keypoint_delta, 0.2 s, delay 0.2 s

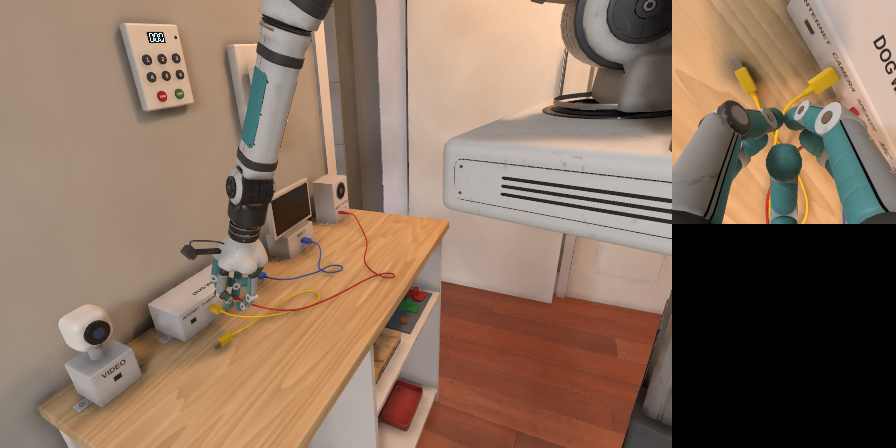R -250 435 666, -31 95 3, 43 11 90, 22, tips 0 -14 147, 13 -4 146, 13 18 147, 13 -17 94, -21 -7 147. Base. Camera 512, -3 39 92, 100 9 0

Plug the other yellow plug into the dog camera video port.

R501505527530492434504506448t500499500i500500500m500500500r500500500l500500500 B500500500
